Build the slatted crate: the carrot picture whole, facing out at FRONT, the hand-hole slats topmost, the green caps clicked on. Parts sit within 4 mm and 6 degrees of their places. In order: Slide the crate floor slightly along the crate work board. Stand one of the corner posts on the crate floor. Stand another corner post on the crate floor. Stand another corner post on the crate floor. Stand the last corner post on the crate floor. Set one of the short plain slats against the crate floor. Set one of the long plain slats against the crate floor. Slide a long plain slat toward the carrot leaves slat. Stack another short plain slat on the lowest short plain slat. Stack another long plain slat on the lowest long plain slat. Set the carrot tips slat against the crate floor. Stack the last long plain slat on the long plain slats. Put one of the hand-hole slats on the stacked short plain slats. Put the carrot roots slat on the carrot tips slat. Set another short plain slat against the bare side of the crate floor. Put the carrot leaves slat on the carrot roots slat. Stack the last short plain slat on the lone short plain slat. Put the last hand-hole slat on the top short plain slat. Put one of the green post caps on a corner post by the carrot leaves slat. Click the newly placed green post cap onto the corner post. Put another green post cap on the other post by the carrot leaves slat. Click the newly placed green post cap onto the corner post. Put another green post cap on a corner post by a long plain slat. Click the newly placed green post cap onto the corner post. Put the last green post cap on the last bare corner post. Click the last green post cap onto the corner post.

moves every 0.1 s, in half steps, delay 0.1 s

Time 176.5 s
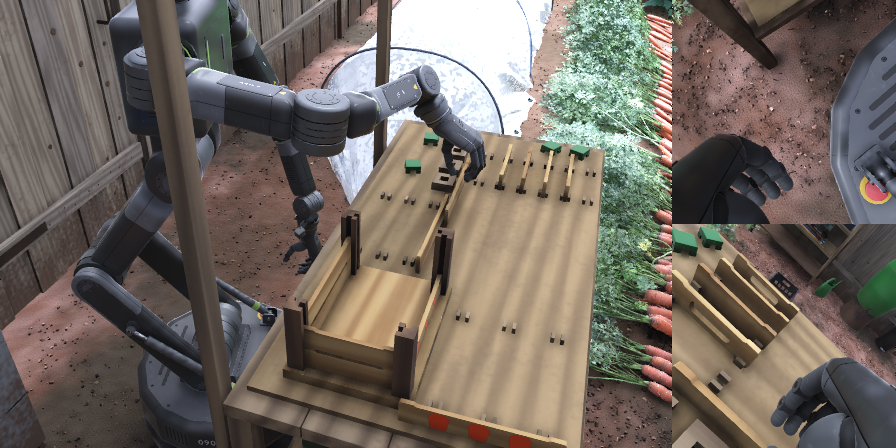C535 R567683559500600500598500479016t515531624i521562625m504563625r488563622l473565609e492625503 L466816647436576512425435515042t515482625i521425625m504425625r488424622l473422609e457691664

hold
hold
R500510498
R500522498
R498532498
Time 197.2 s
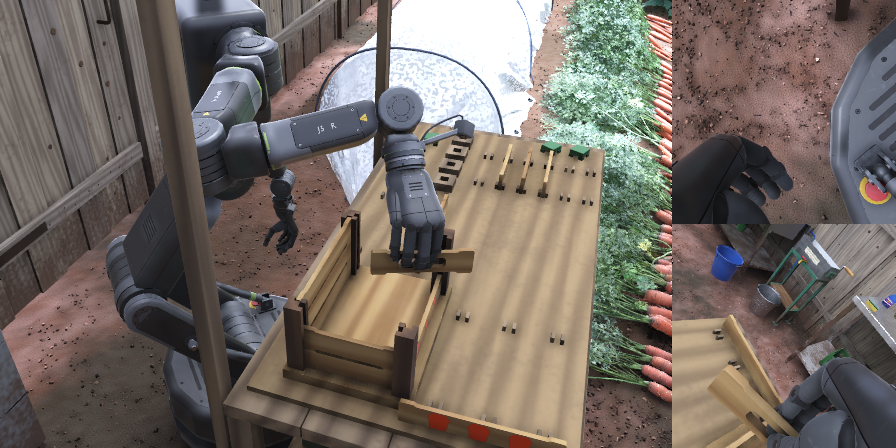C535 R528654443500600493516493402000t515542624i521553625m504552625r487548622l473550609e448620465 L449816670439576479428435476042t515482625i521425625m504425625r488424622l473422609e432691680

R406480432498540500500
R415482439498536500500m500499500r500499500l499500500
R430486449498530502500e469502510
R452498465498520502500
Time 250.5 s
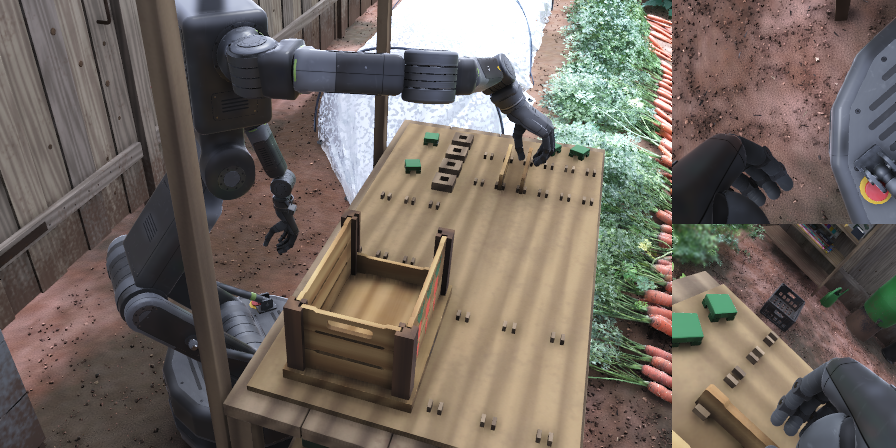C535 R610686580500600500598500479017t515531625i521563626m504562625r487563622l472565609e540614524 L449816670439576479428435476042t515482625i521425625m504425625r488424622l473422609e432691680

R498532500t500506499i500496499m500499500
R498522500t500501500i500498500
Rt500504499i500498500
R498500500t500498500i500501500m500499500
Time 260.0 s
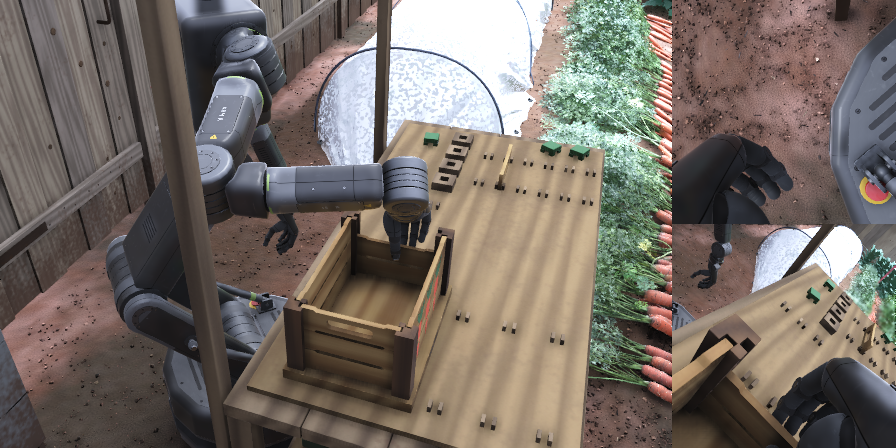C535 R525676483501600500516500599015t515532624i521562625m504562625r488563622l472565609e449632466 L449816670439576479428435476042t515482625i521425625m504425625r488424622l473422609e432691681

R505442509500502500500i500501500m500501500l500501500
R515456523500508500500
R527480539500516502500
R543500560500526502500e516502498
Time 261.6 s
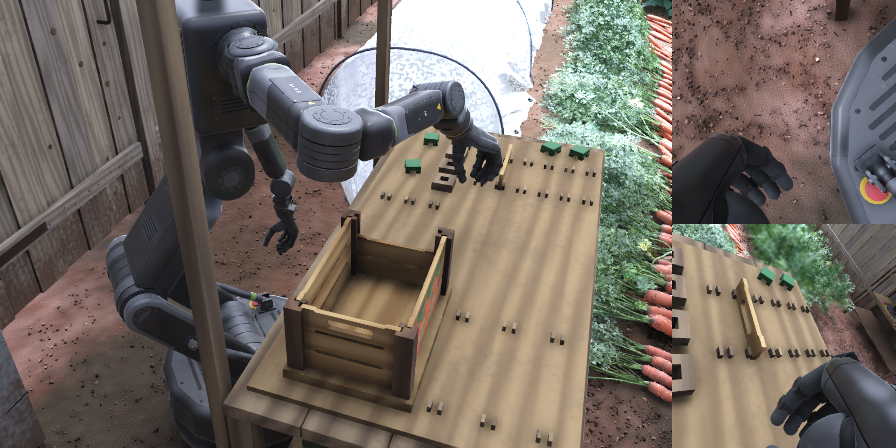C535 R570676545499600500591501541016t515531624i521563625m504563625r488563622l472565609e500618474 L449816670439576479428435476042t515482625i521425625m504425625r488424622l473422609e432691681

R576516604500548498500e621482609
R574514602500546498500e608488621
R570518601500546498500e593498626
R560514584500540498500e569504617
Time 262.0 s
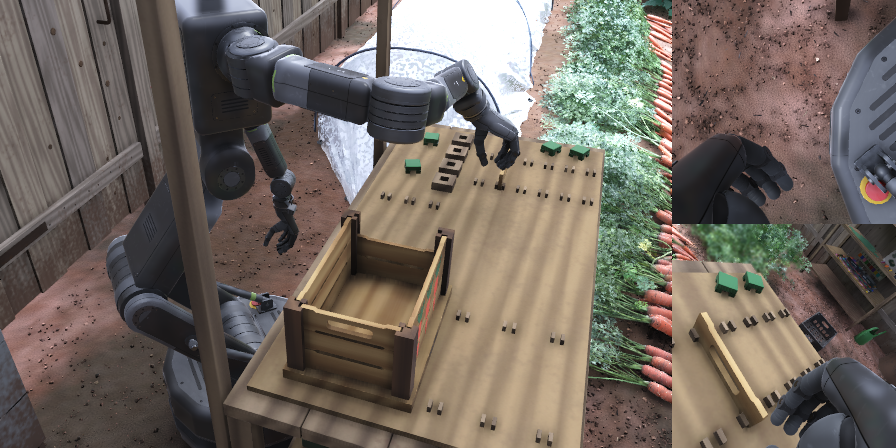C535 R587680568499600500600501507016t515531624i521563625m504563625r488563622l472565609e527615497 L449816670439576479428435476042t515482625i521425625m504425625r488424622l473422609e432691681

R548510571500532498500
R534506549500522500500
R522504532500514500500
R510500513500508498500
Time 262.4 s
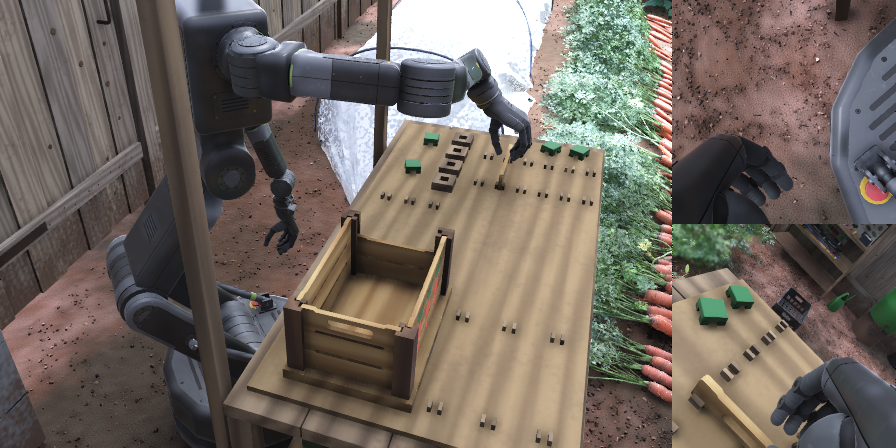C535 R598683583499600500599501483016t515531624i521563625m504563625r488563622l472565609e538616518 L449816670439576479428435476042t515482625i521425625m504425625r488424622l473422609e432691681

R500498504
hold
hold
hold
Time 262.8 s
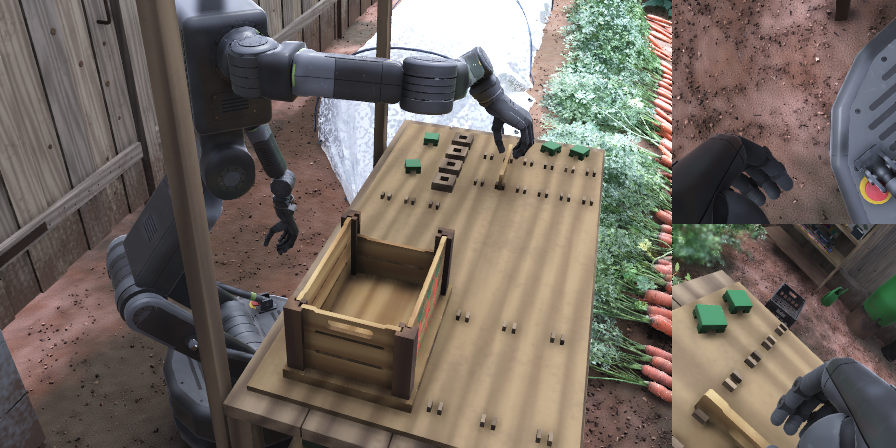C535 R599683585500600500598500479016t515531624i521563625m504563625r488563622l472565609e539616521 L449816670439576479428435476042t515482625i521425625m504425625r488424622l473422609e432691681

hold
R498498498
R496498496
hold
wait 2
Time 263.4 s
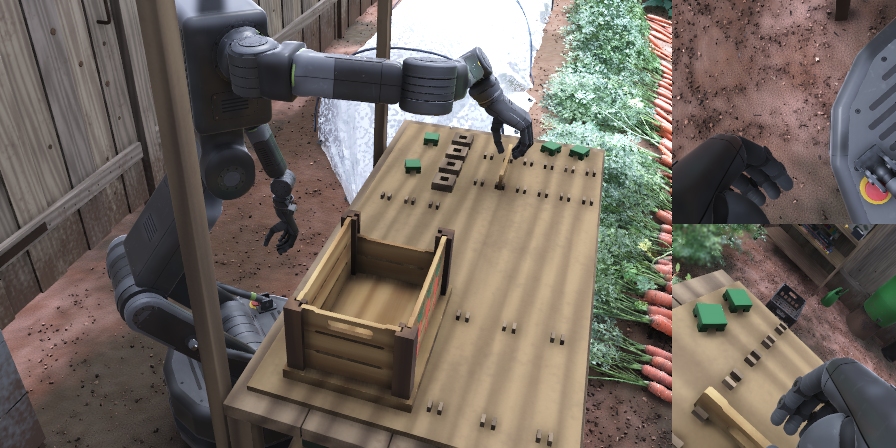C535 R599683585500600500598500480016t515531624i521563625m504563625r488563622l472565609e539616521 L449816670439576479428435476042t515482625i521425625m504425625r488424622l473422609e432691681

R500508500
R500520500
R498532500
R498536500t500501500i500498500m500498500r500498500l500498500
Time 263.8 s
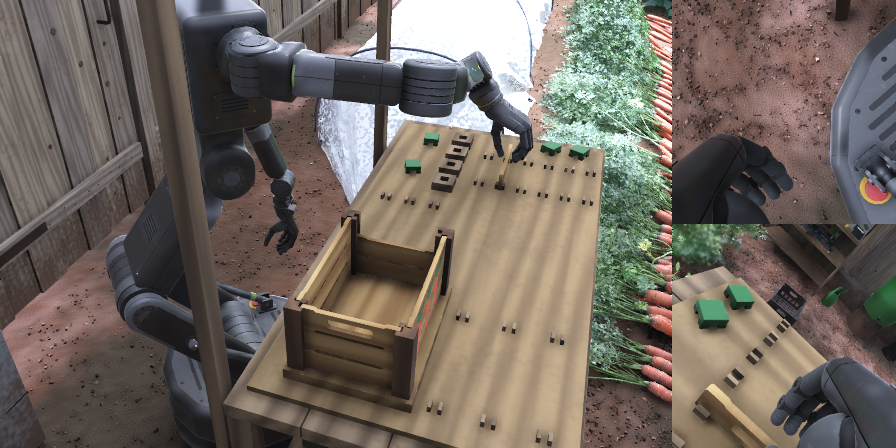C535 R599687585500600500598500479016t515531624i521563625m504563625r488563622l472565609e539617521 L449816670439576479428435476042t515482625i521425625m504425625r488424622l473422609e432691681

R498532500t500502500i500499500m499500500
R498524500t501506499i500498500m500499500r500499500
R498510500t500500501i500501500
Rt500503499i500498499m500498499
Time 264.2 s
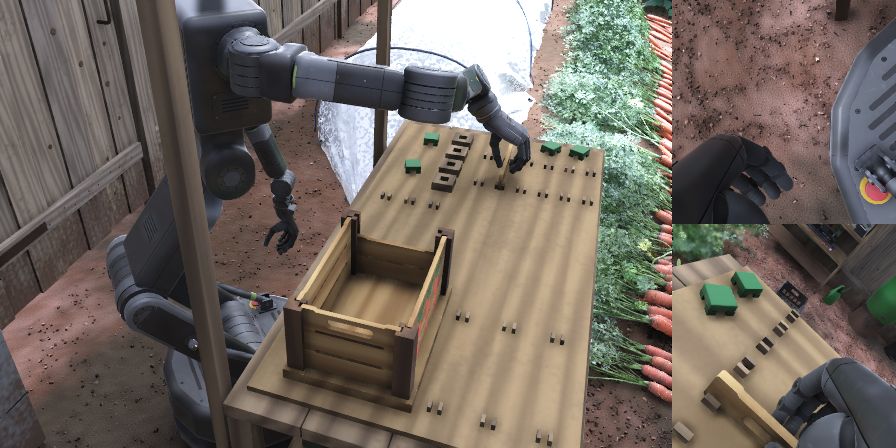C535 R599693585500600500598500479012t515535624i521561625m504562625r488561622l472564609e539621522 L449816670439576479428435476042t515482625i521425625m504425625r488424622l473422609e432691681

Rt500498500i500499500m500499500
Rt500503499r500495500l500495500
Rt500499501i500501501m500499501r500498500l500498500
Rt500502501i500496501m500496501r500495500l500495500
Rt500502501i500496500m500495500r500495500l500495500
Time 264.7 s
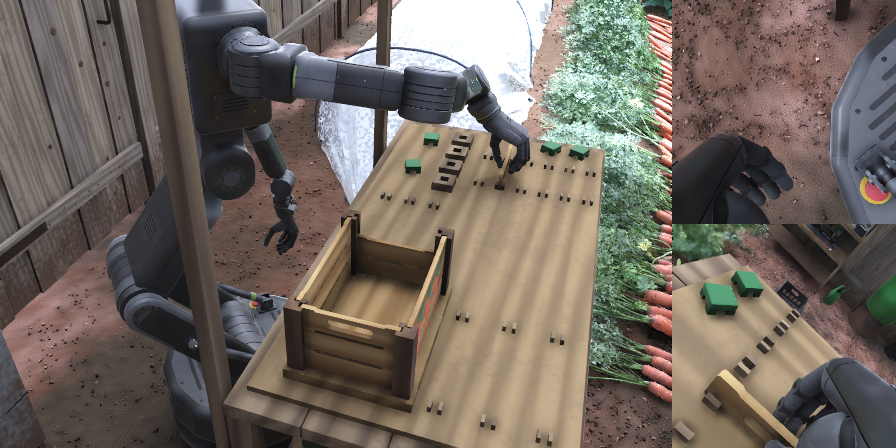C535 R599693585500600500598500479011t515535624i521561625m504560625r488558622l472561609e539621522 L449816670439576479428435476042t515482625i521425625m504425625r488424622l473422609e432691681

Rt500504500i500494500m500494500r500495500
Rt500505500i500493500m500494500r500495500l501495500
Rt500505500m500495500
Rt500501499i500497499m500499499r500497500l500496500
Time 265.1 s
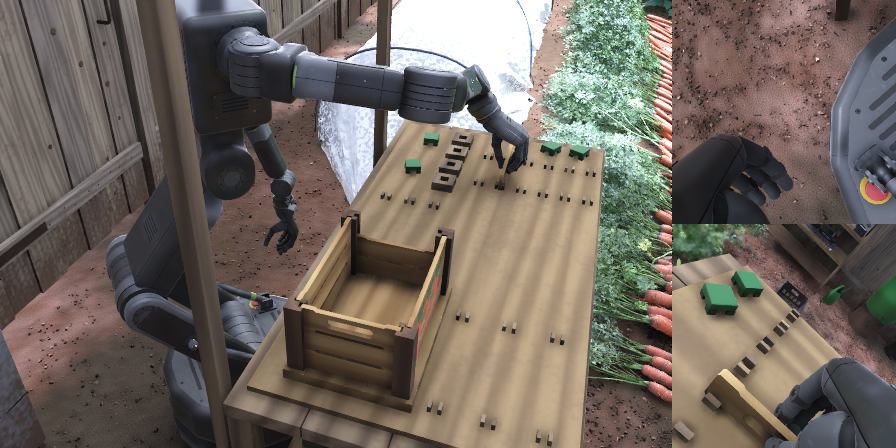C535 R599693585500600500598500479001t515538625i521555627m504553626r487552622l472555609e539621522 L449816670439576479428435476042t515482625i521425625m504425625r488424622l473422609e432691681

Rt500506498i499496498m500500499r500496500l500496500
Rt500508497i499495498m500500499
hold
Rm500499500r500498499l500498500
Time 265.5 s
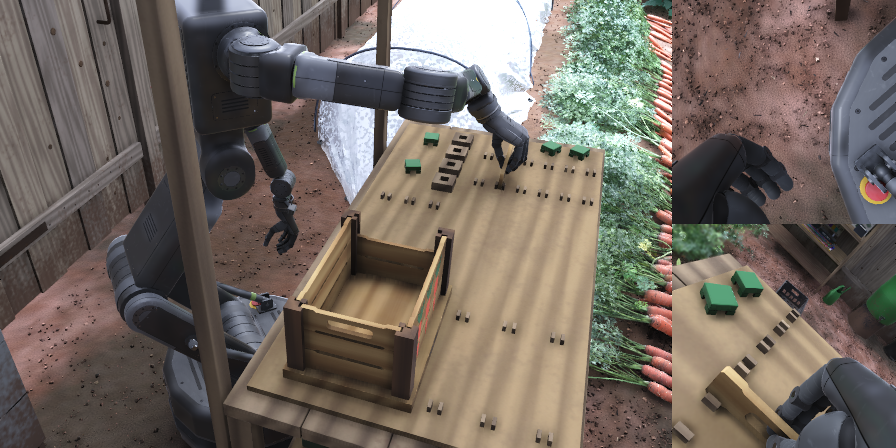C535 R599693585500600500598500479000t515541624i521553626m504552625r487549622l472550609e539621522 L449816670439576479428435476042t515482625i521425625m504425625r488424622l473422609e432691681

Ri500496498m500499500
hold
Rt500506498
R498488500
R498472500e502482502
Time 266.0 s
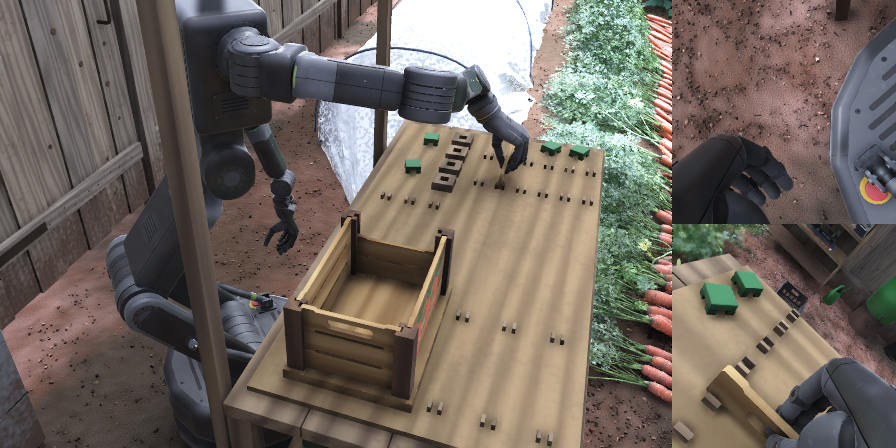C535 R599693585500600500598500480000t515541624i521552625m504552625r487548621l472549609e539621522 L449816670439576479428435476042t515482625i521425625m504425625r488424622l473422609e432691681

R498456498
R493444495500498500500
R484446482500492500500
R472460463498484500500
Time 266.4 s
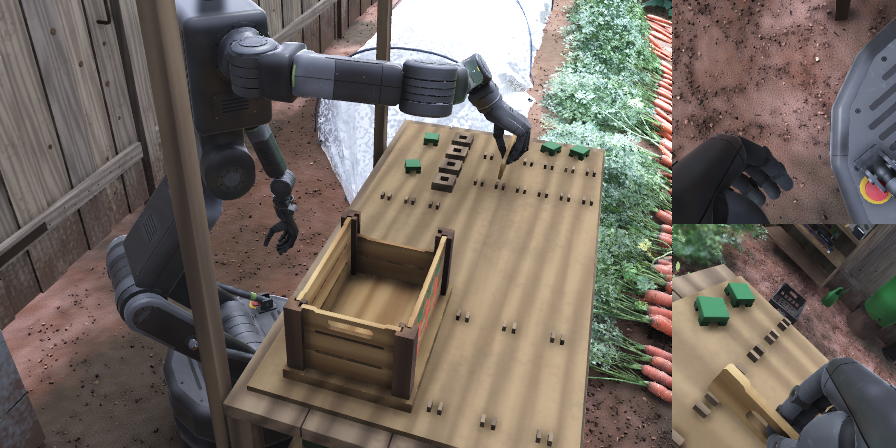C535 R598685584500600500598500480000t515541624i521553625m504551625r487548621l472549609e539617520 L449816670439576479428435476042t515482625i521425625m504425625r488424622l473422609e432691681

R457468440498474500500
R443470422500464500500
R433468407500458500500e420492376
R427466402500456498500e400498376
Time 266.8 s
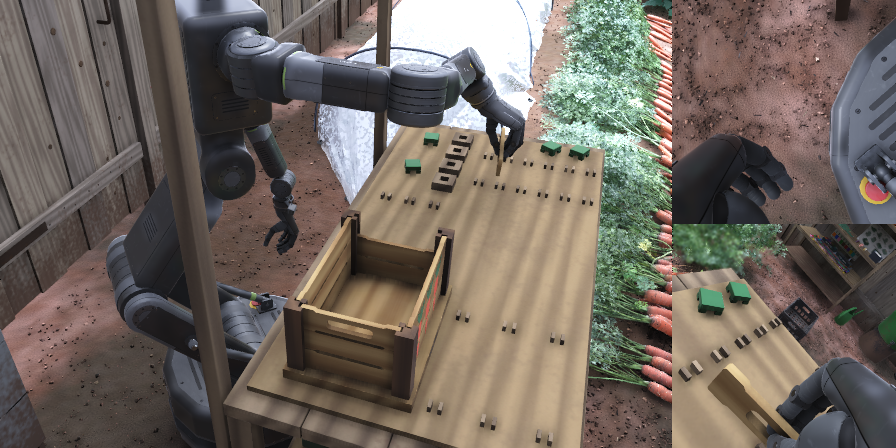C535 R590678572500600499600500499000t515541624i521553625m504551625r487548621l472549609e531614502 L449816670439576479428435476042t515482625i521425625m504425625r488424622l473422609e432691681

R427466402500456498500
R427466404500456500500
R427466404500456500500
R429466401500454500500
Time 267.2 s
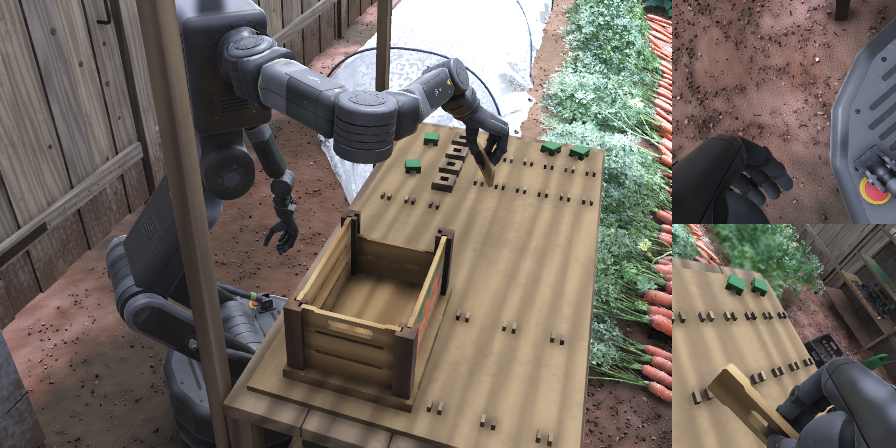C535 R574671551502600500595498531000t515541624i521553625m504551625r487547621l472549609e506616478 L449816670439576479428435476042t515482625i521425625m504425625r488424622l473422609e433691680

R429468401500454500500e368538450
R429468403500456500500e378540467
R429468403500454502500l501499499e391538480
R431466401500454502500e409536492
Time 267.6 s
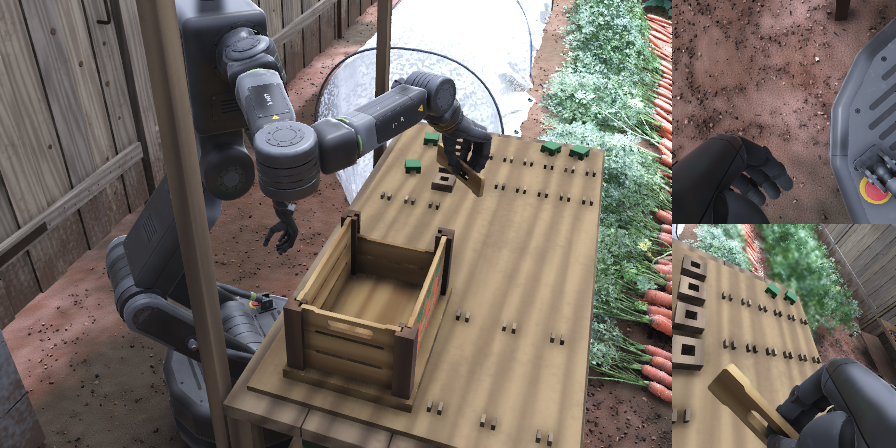C535 R558664529504600501579497561000t515541624i521553625m504551625r487547621l472549609e477624466 L449816670439576479428435476042t515482625i521425625m504425625r488424622l473422609e432691681

R433466401500454502500
R431466401500454500500
R431466403500456500500e452518503
R431466403500456502500e468514504
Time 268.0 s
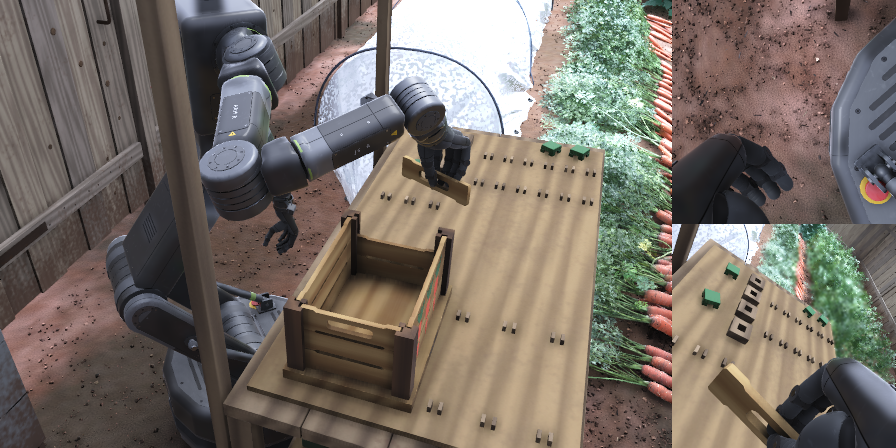C535 R542657508504600502554496584000t515541624i521553625m504551625r487547621l473549609e459630465 L449816670439576479428435476042t515482625i521425625m504425625r488424622l473422609e433691681

R438470412500460502500e484506502
R449474425500464502500e494502501
R462484444500472504500e498496500
R476498462498482504500e492480497
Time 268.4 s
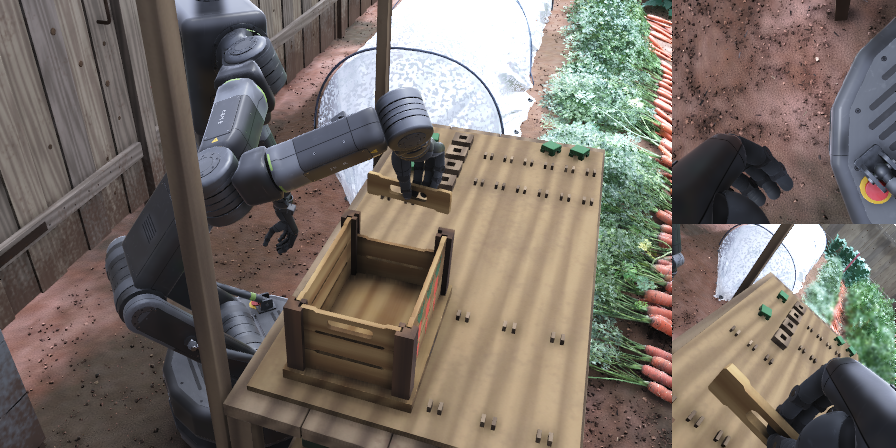C535 R528651489505600504528495596000t515541624i521553625m504551625r487547621l473549609e453633466 L449816670439576479428435476042t515482625i521425625m504425625r488424622l473422609e432691681

R486514479498490502500e486478498
R495526494
R500522500
R502510502i500497499l500501500
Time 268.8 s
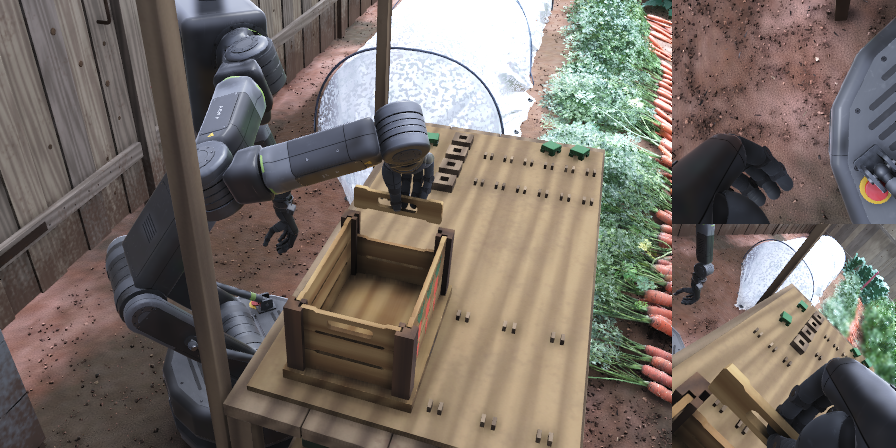C535 R524654483503600504519495598000t515541624i521553625m504551625r487547621l473549609e451630466 L449816670439576479428435476042t515482625i521425625m504425625r488424622l473422609e432691681

hold
hold
hold
hold
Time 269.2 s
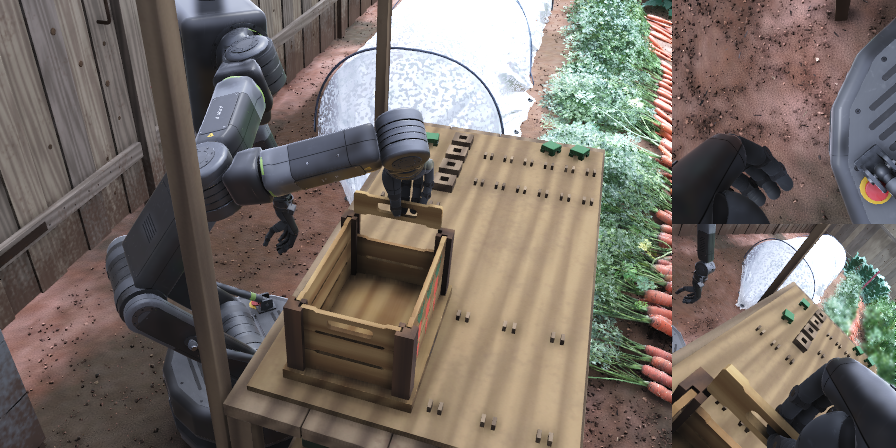C535 R525655483503600504519495598000t515541624i521553625m504551625r487547621l472550609e451631466 L449816670439576479428435476042t515482625i521425625m504425625r488424622l473422609e432691681

hold
R503498506
hold
hold
R502498504
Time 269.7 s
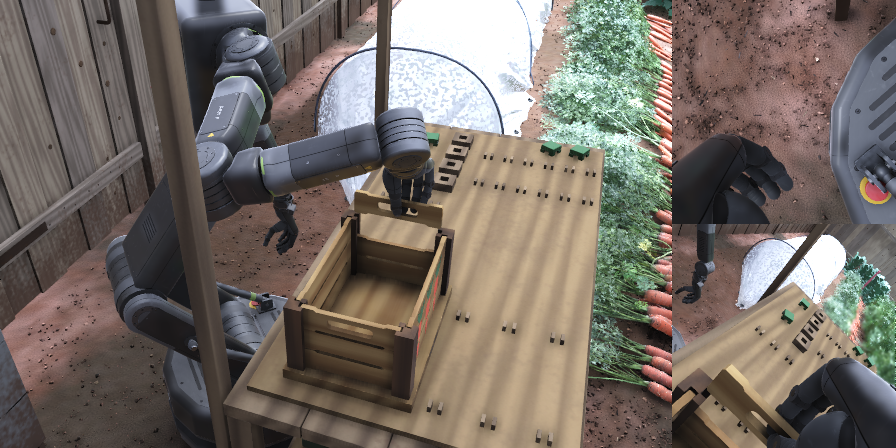C535 R525655483503600504519495598000t515541624i521553625m504551625r487547621l472550609e451631466 L449816670439576479428435476042t515482625i521425625m504425625r488424622l473422609e432691681

Rm500498499r500499500l500501500
hold
R500502502504496502500
R502506500506494501500
R502510502t500504499r501498499
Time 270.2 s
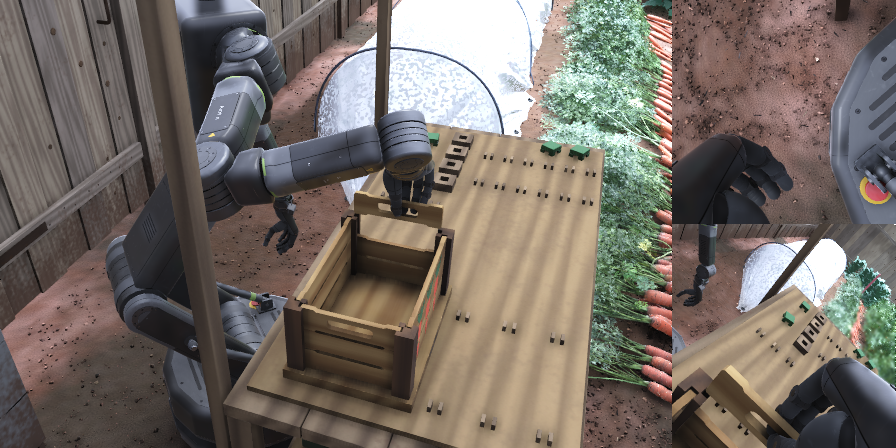C535 R525656483502600506517493598000t515541624i521553625m504551625r487547622l472551609e451631466 L449816670439576479428435476042t515482625i521425625m504425625r488424622l473422609e432691681

R500512504
R500512502
R500512502
hold
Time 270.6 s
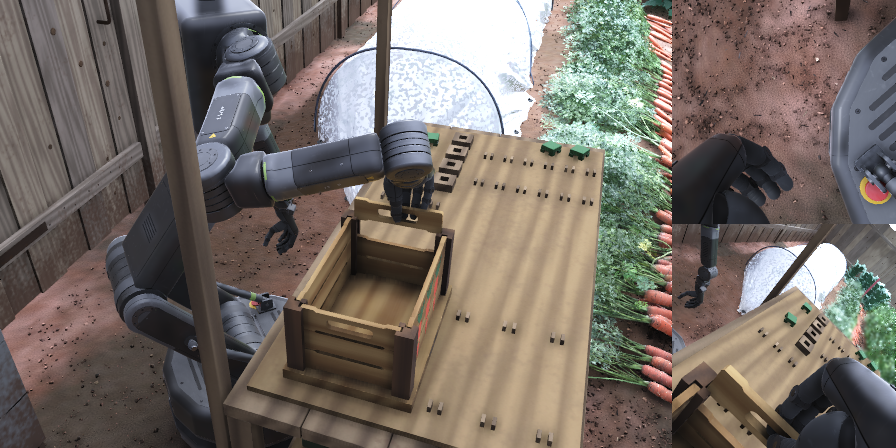C535 R525659483502600507517493598000t515541624i521553625m504551625r488546621l472551609e451631466 L449816670439576479428435476042t515482625i521425625m504425625r488424622l473422609e432691681

hold
hold
R502508504
R502520504
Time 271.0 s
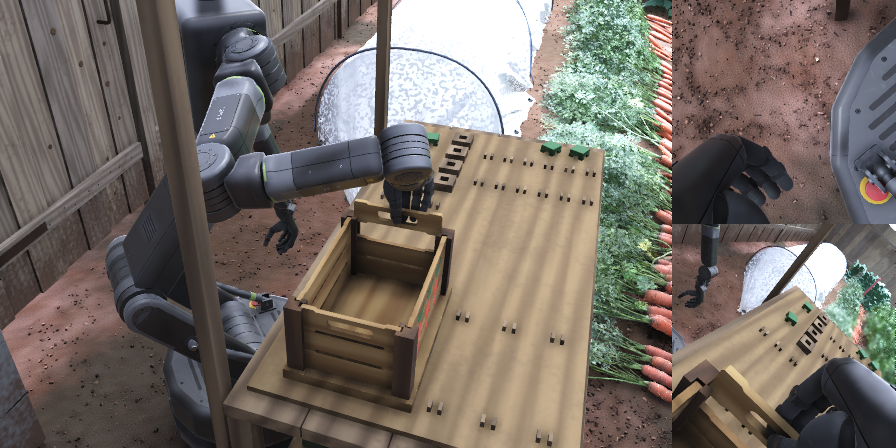C535 R525660483503600507517493598000t515541624i521553625m504551625r488546621l472551609e451631466 L449816670439576479428435476042t515482625i521425625m504425625r488424622l473422609e432691681

R500528502502500502500
R500532502
R500528502
R500518502t501503499i500498499r500500499
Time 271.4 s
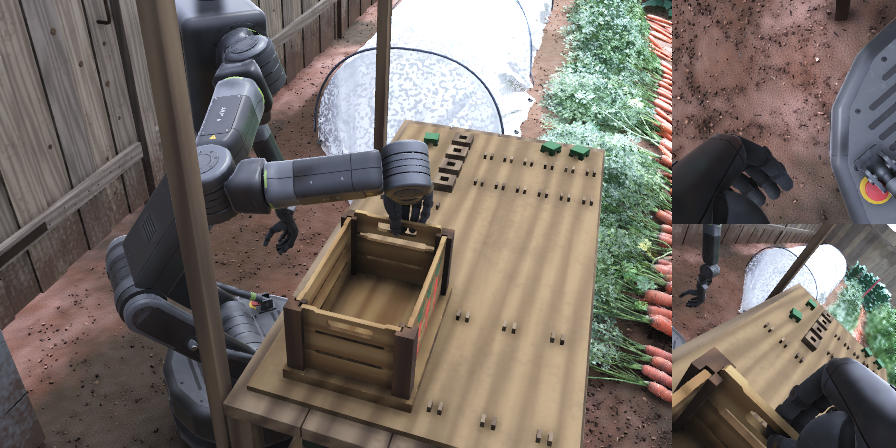C535 R525667483502600508516491598000t515541624i521553625m504551625r488546621l472551609e450632466 L449816670439576479428435476042t515482625i521425625m504425625r488424622l473422609e432691681

R500508504t500501500i500499500m500499500r500500499
Rt500499500i500501500m500501500r500501500
Rt500498500i500501500m500502500r500501501l500502500
Rt500498500i500502500m500503500r500502501l500503500
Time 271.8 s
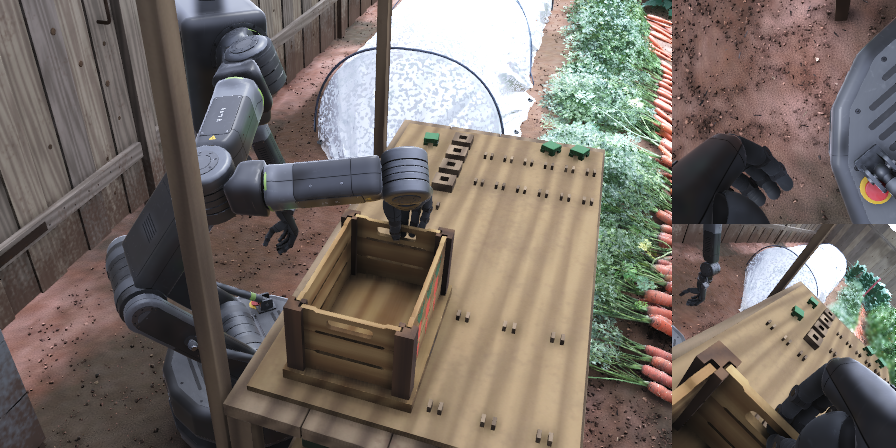C535 R525668483502600508517492598000t515541624i522554625m504551625r488547621l472551609e450633466 L449816670439576479428435476042t515482625i521425625m504425625r488424622l473422609e432691681

Rt500497500i500503500m500503500r500503500l500504500
Rt500493500i500506500m500507500r500508500l500507500
Rt500490500i500507500m500508500r500511500l501508500
Rt500490501m500507501r500510500l500508500
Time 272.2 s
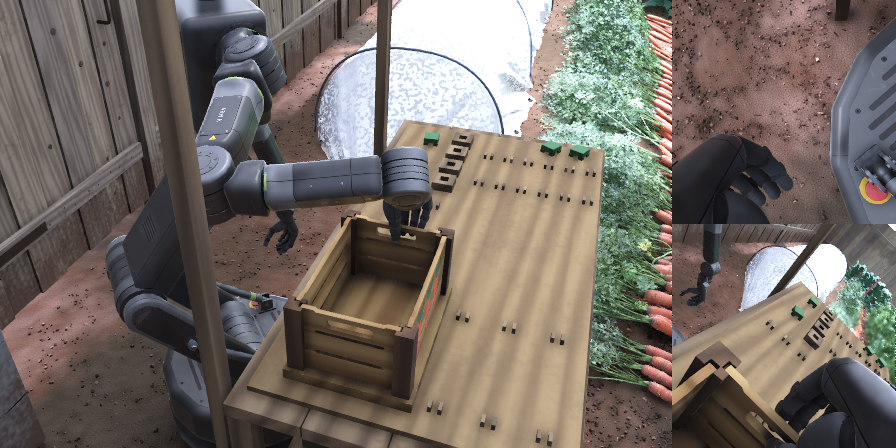C535 R525669483502600508517492598006t515536624i522558625m504557624r488553621l473557609e450633466 L449816670439576479428435476042t515482625i521425625m504425625r488424622l473422609e432691681

Rt500497501r500508500l500506501
hold
Rl500502500
hold
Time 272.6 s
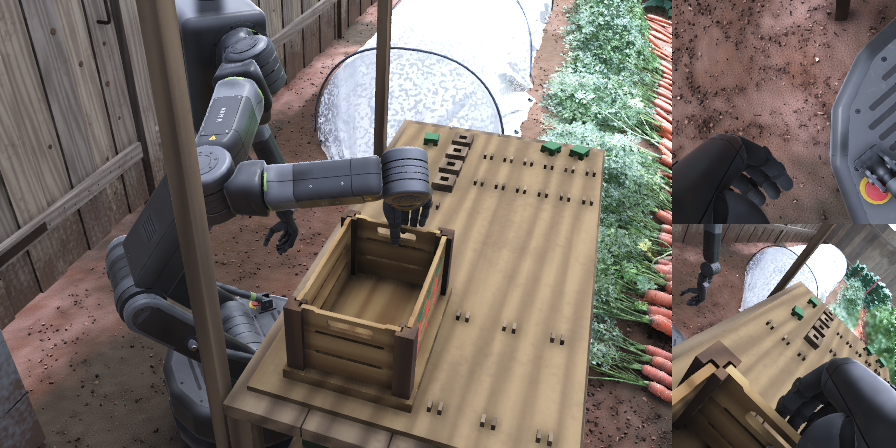C535 R525669483502600508517492598016t515531625i522562625m504562625r488562621l473564609e450633466 L449816670439576479428435476042t515482625i521425625m504425625r488424622l473422609e432691681

hold
R502482502
R502464502
R501446506e510498499
R504438514500496500500t500498500i499502500m500502500r500502500l500502500
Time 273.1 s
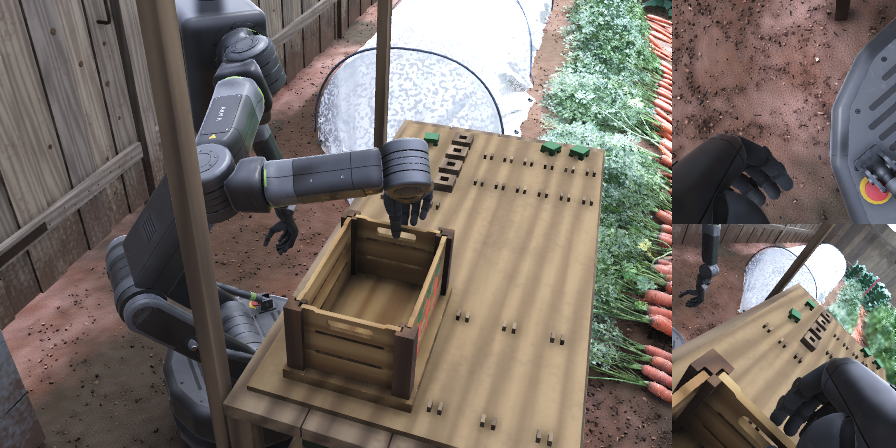C535 R525664483502600508517492598016t515531625i522562625m504562625r488563621l473565609e450632466 L449816670439576479428435476042t515482625i521425625m504425625r488424622l473422609e432691681

R507450529500492500500t500493500i499508500m500508500r500508500l500508500
R512472549498486500500t500487500i500513500m500513500r500513500l500513500
R518496572498480500500i500511500m500512500r500512500l500511500
R524514592498474500500r500507500
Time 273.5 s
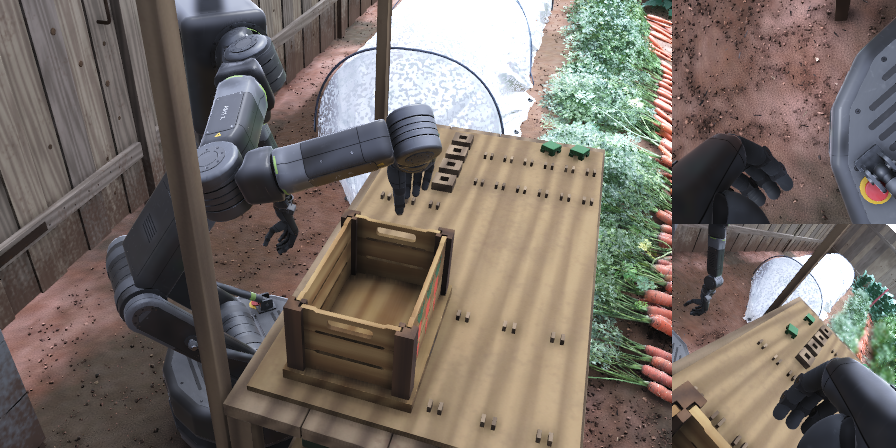C535 R527655491502600507509492599035t515522625i521572625m504572625r488572621l473575609e454630465 L449816670439576479428435476042t515482625i521425625m504425625r488424622l473422609e433691680

R528522606498470500500
R529524615500466500500i500501500
R527526620500464500500
R527526618498466500500e594478512
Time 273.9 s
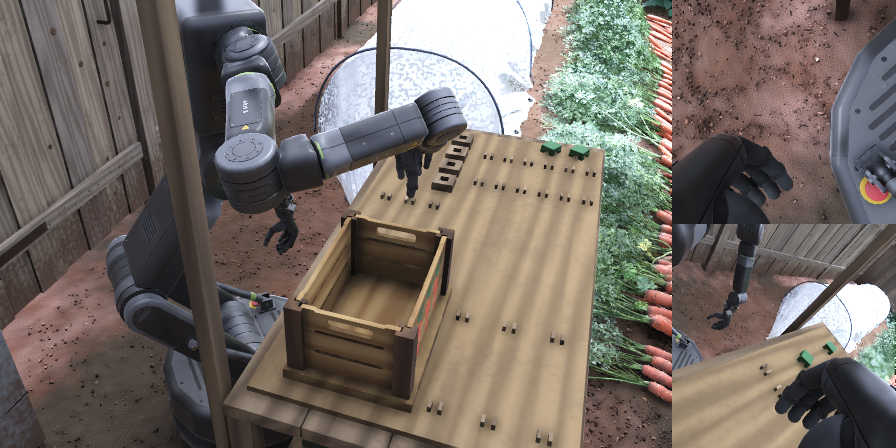C535 R533660514499600506485494599043t515518625i521576625m504576625r488577621l473578609e467627465 L449816670439576479428435476042t515482625i521425625m504425625r488424622l473422609e433691680

R529524619498466500500
R530524621500466498500
R530526621500466498500
R529526619500466498500
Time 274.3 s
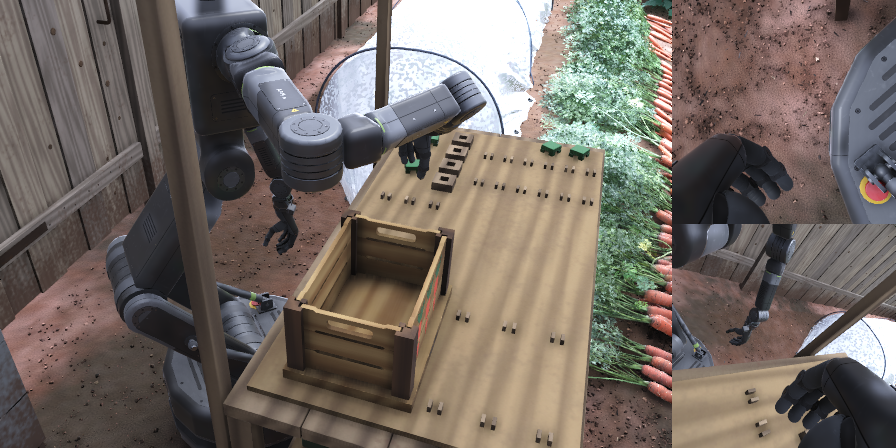C535 R539666539498600504460495592043t515518625i521576625m504576625r488577621l473578609e489620469 L449816670439576479428435476042t515482625i521425625m504425625r488424622l473422609e432691681

R531526619500464498500
R530526621500464498500e617472590
R530526621500466498500e608476601
R527524618500466498500e597486612
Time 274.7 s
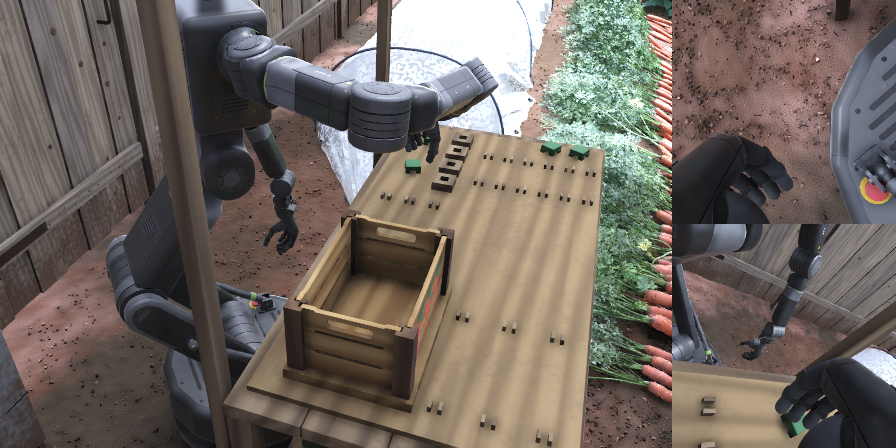C535 R545672565497600503437496578043t515518625i521576625m504576625r488577621l473578609e516614485 L449816670439576479428435476042t515482625i521425625m504425625r488424622l473422609e432691681

R527524618500466498500e586498619
R527524618500466496500e575504628
R525524618500466496500e562510636
R525524620500466498500e548514644
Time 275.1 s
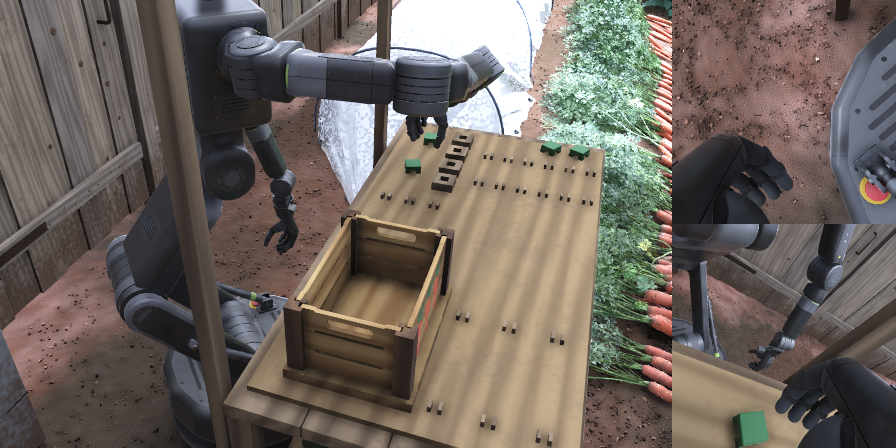C535 R552678590498600501419498559043t515518625i521576625m504576625r488577621l473578609e535612511 L449816670439576479428435476042t515482625i521425625m504425625r488424622l473422609e432691681

R525524616500466498500
R524524610500468496500
R521520596500472496500
R517516579500476498500
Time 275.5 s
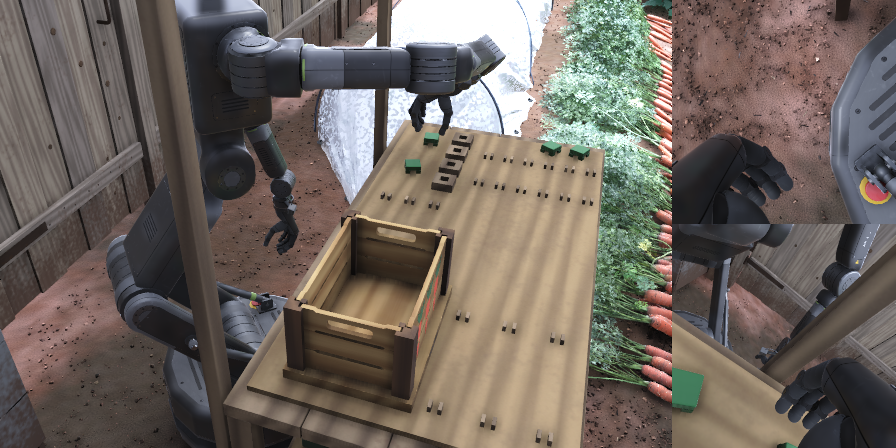C535 R558684615499600500407499537043t515518625i521576625m504576625r488577621l473578609e543617543 L449816670439576479428435476042t515482625i521425625m504425625r488424622l473422609e432691681

R512510553500484498500
R506506534500490498500
R504500514500494498500
hold
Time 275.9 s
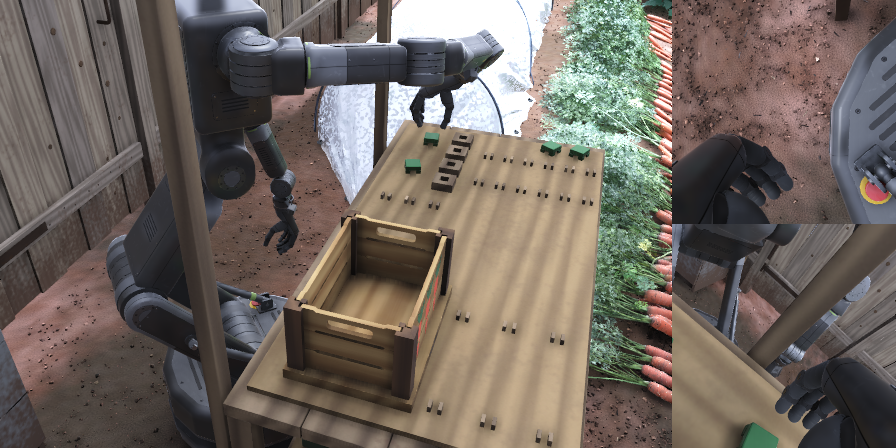C535 R560686626499600500403499526043t515518625i521576625m504576625r488577621l473578609e541622563 L449816670439576479428435476042t515482625i521425625m504425625r488424622l473422609e432691681

R500498498
hold
R498500498
R500514498
R500530496502502498500t500501500r500498500l500499500e500510498
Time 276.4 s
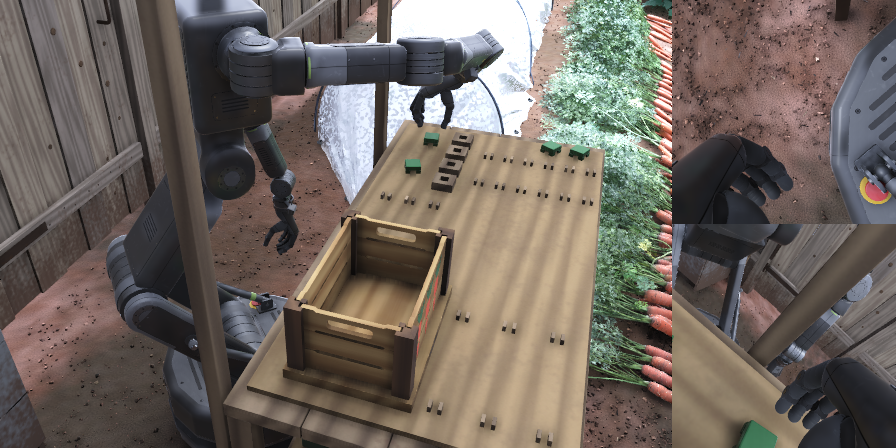C535 R560687626500600500403500525043t515518625i521576625m504576625r488577621l473578609e541622565 L449816670439576479428435476042t515482625i521425625m504425625r488424622l473422609e432691681

R500536496t500506499i500497500m500498500e500512502
R500532496t500501500i500498500
R498520498l500499500
hold
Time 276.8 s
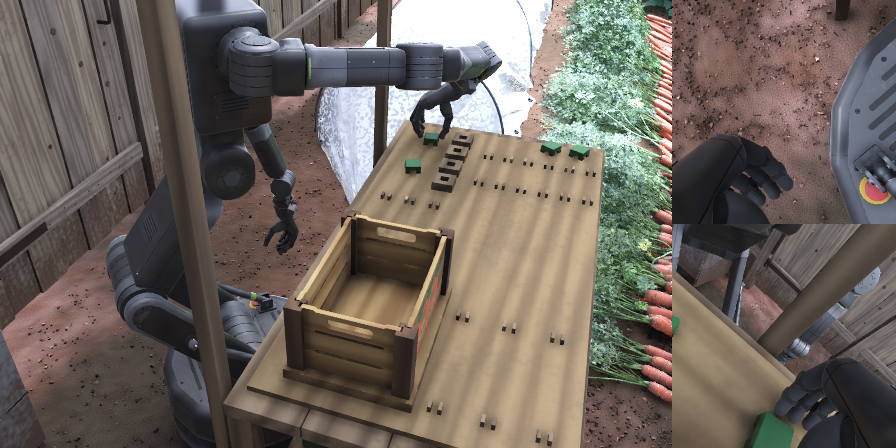C535 R560694626500600500403500526039t515521624i521574625m504575625r488575621l473577609e541625565 L449816670439576479428435476042t515482625i521425625m504425625r488424622l473422609e432691681

hold
Rt500503500i500497500m500497500r500498500l500497500
Rt500506500i500495500m500495500r500496500l500494500
Ri500495500m500495500r500496500
Rt500502500i500495500m500495500r500496500l500495500
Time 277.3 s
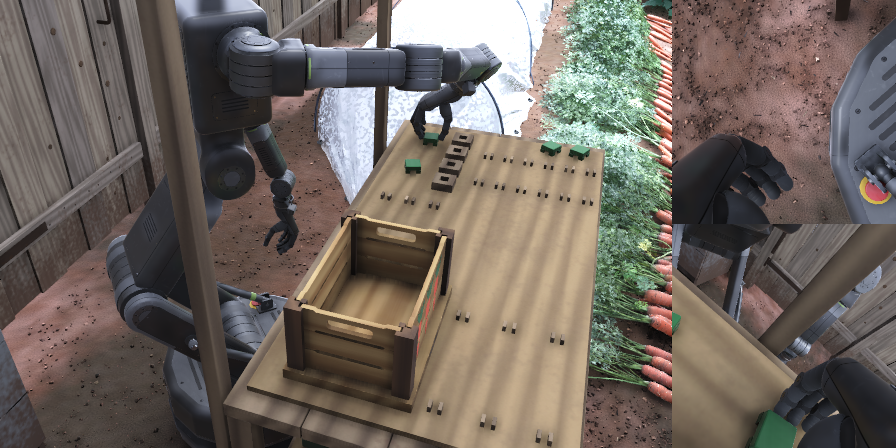C535 R560695626500600500403500526034t515522625i521571626m504571626r488572621l473573609e541626565 L449816670439576479428435476042t515482625i521425625m504425625r488424622l473422609e432691681

Rt500505498i500498499m500499499r500494500l500495500
Rt501513497i500495499m500498499
Rt501522494i500492497m500497498l500498500
Ri500489497m500494498
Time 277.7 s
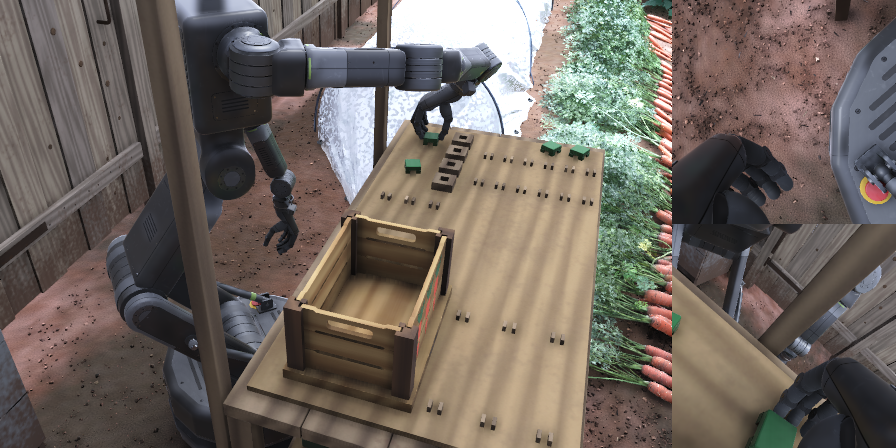C535 R560695626500600500403500526032t515524624i521571625m504571625r488566621l473567609e541626565 L449816670439576479428435476042t515482625i521425625m504425625r488424622l473422609e432691681

Rr500499500
Ri499488497m500492498
Rt502518495
hold
